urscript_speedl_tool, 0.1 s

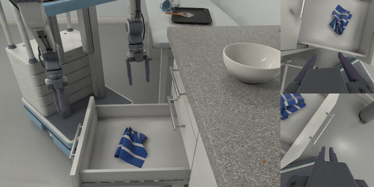R -341 612 761, 8 94 -32, -87 -9 -49, 13. L -8 555 896, 8 97 -23, -94 0 -33, 72. Camera 1226, 0 57 82, 100 1 0

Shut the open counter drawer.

speedl(in_tool([0.050, -0.077, 0.141, 0.03, 0.54, 0.32]), a=5) # right
rq_move(236) # right
speedl(in_tool([-0.151, -0.145, -0.059, 0.08, -0.24, -0.41]), a=5) # left
rq_move(7) # left
